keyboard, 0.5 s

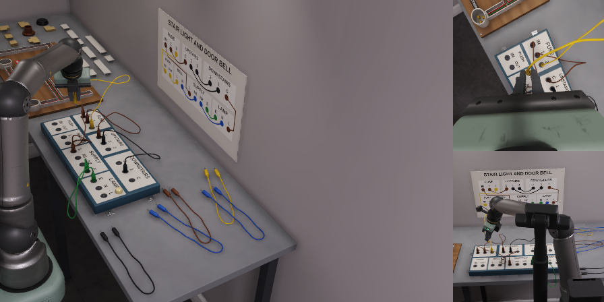R -429 991 1599, -7 94 33, 98 -1 22, 11. Base. Camera 1168, 5 59 80, 100 -9 0

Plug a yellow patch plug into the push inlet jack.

> a78 f70 w23 i9 j2 x11
